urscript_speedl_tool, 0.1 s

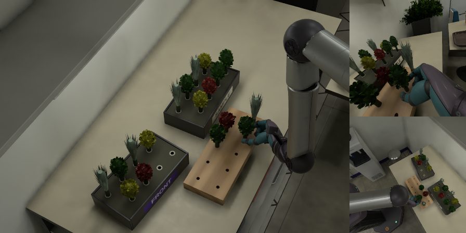R 158 1197 873, -74 60 30, 38 0 93, 17, tips 15 24 125, 15 69 126, 6 43 74, -9 40 66, -22 39 59. Base. Camera 1257, -5 78 62, 100 6 0

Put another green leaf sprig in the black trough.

speedl(in_tool([0.000, 0.000, 0.000, 0.00, 0.00, 0.00]), a=5)
rq_move(222)
set_thumb([0.011, 0.059, 0.000])
set_index([0.002, -0.054, 0.001])
set_middle([0.000, 0.000, 0.000])
set_ring([0.000, 0.000, 0.000])
set_little([0.000, 0.000, 0.000])
set_base([0.000, 0.000, 0.00])
